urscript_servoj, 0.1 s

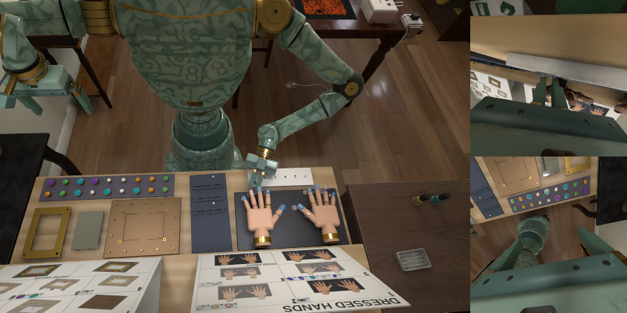R joints 123 68 -86 124 -116 135 -171, 357 -295 1142, -1 1 -100, 1 -100 -1, 110. L joints 59 58 -109 116 -27 -58 128, 455 199 806, 85 -33 -42, 36 93 0, 11. Torso joints 315. Base. Camera 784 75 1682, -47 7 -88, 5 100 5
servoj([2.1446, 1.1841, -1.5011, 2.1642, -2.0265, 2.3642, -2.9872]) # right
rq_move(0) # right
servoj([1.0259, 1.0042, -1.9108, 2.0306, -0.4668, -1.0156, 2.2259]) # left
rq_move(230) # left
set_torso([0.315])
set_base([0.000, 0.000, 0.0000])

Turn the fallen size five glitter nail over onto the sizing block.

servoj([1.0264, 1.0033, -1.9108, 2.0292, -0.4652, -1.0152, 2.2252]) # left
rq_move(236) # left
set_base([0.000, 0.000, 0.0003])
